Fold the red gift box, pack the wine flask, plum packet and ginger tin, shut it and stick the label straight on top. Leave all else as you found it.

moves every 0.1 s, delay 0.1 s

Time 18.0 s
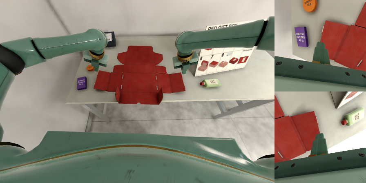C561 R571612345537593504593464496000e599529299 L435612350464593506593536498000e399549302

R493506534510498515500 L510507533510502484500
R492506534510497515500 L511507533510502484500
R489513534510497515500 L514512533509502485500
R485521533509498513500 L518520532508502487500
R480531527506499508500 L522531525505502491500
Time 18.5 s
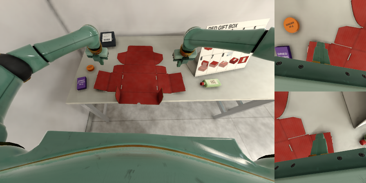C561 R567617363510597520599491496000e602539297 L440617367491597521600509498000e399557300

R477537518 L524537516503501496500
R483534509 L517534507
R493526503 L507526502
R499518499 L501517499
R500513498 L501512499
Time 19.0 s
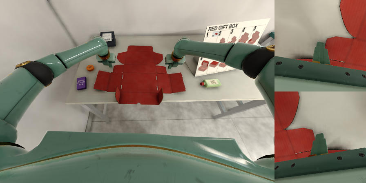C561 R559633371503597525600498497000e592551301 L448633375499597525600502497000e409566301

R500507499 L500507500
hold
hold
R493503500e495498502 L506502499
R488502501 L511502498
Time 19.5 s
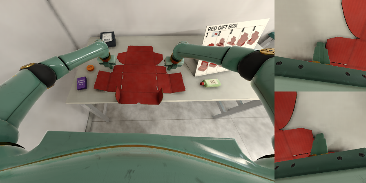C561 R559636372503597526600498497000e591552301 L448636375499597526600502497000e410567302

R487502501 L512501498
R493501501
R495497500 L506497499500500500500
R495492500500500499500 L506492499500500501500
R494486500500500495500 L507486499500500505500
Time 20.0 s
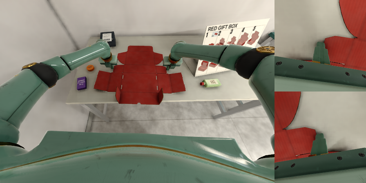C561 R557636372504597525600496497000e589552302 L450636374497596526600503497000e412567302

R492483499500499491500 L508482499500500509500
R490482499500499489500 L510481499500501511500
R488482500500500488500 L512482499500501512500
R486483500500500489500 L513483498500500511500
R486485500499500492500 L514485499501500508500
